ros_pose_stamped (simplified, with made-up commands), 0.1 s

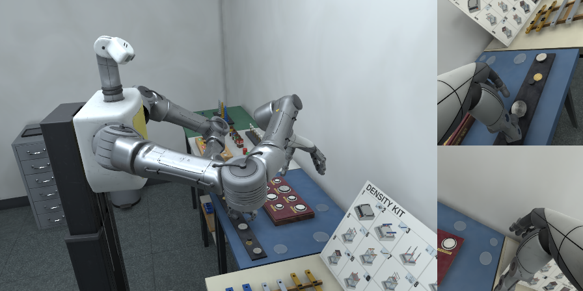R 647 -116 273, 0 0 -100, 100 0 0, 104, tips 9 -10 133, 25 112 135, 7 113 135, -11 113 131. L 452 -42 44, 1 -4 -100, -89 46 -3, 21, tips 15 -24 122, 17 -77 123, 7 -47 80, -11 -43 71. Base. Camera 335 -1167 851, 4 91 -40, 100 -7 -6
right_pose: {position: {x: 0.6468, y: -0.1162, z: 0.2734}, orientation: {x: -0.707, y: -0.707, z: 0.001, w: 0.001}}
right_gripper: {position: 0.1037}
right_thumb: {thumb_x: 0.0088, thumb_y: -0.0100, thumb_z: 0.1331}
right_index: {index_x: 0.0249, index_y: 0.1122, index_z: 0.1349}
right_middle: {middle_x: 0.0065, middle_y: 0.1127, middle_z: 0.1353}
right_ring: {ring_x: -0.0114, ring_y: 0.1131, ring_z: 0.1313}
left_pose: {position: {x: 0.4519, y: -0.0417, z: 0.0442}, orientation: {x: 0.518, y: -0.855, z: 0.020, w: 0.008}}
left_gripper: {position: 0.0214}
left_thumb: {thumb_x: 0.0154, thumb_y: -0.0245, thumb_z: 0.1219}
left_index: {index_x: 0.0171, index_y: -0.0773, index_z: 0.1232}
left_middle: {middle_x: 0.0070, middle_y: -0.0469, middle_z: 0.0799}
left_ring: {ring_x: -0.0107, ring_y: -0.0435, ring_z: 0.0711}
base: {forward: 0.0000, left: 0.0000, turn_left: 0.000}

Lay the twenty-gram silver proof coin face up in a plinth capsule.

left_pose: {position: {x: 0.4512, y: -0.0458, z: 0.0299}, orientation: {x: 0.517, y: -0.855, z: 0.021, w: 0.008}}
left_gripper: {position: 0.0217}
left_thumb: {thumb_x: 0.0153, thumb_y: -0.0239, thumb_z: 0.1217}
left_index: {index_x: 0.0171, index_y: -0.0771, index_z: 0.1233}
left_middle: {middle_x: 0.0070, middle_y: -0.0469, middle_z: 0.0800}
left_ring: {ring_x: -0.0107, ring_y: -0.0435, ring_z: 0.0712}
base: {forward: -0.0001, left: 0.0000, turn_left: 0.000}
